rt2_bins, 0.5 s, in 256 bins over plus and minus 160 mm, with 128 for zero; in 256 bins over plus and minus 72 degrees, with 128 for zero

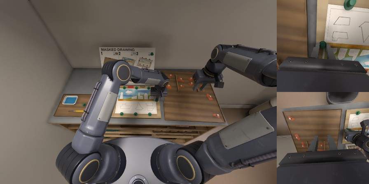R 402 -329 272, 0 0 -100, 0 100 0, 30. L 470 -139 42, -1 0 -100, 2 100 0, 21. Base. Head 0 56. Camera 45 -2 768, 56 0 -83, 0 -100 0

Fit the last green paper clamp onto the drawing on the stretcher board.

0 128 128 128 128 128 128 185 125 188 155 128 128 128 206 128 128 128 128 128
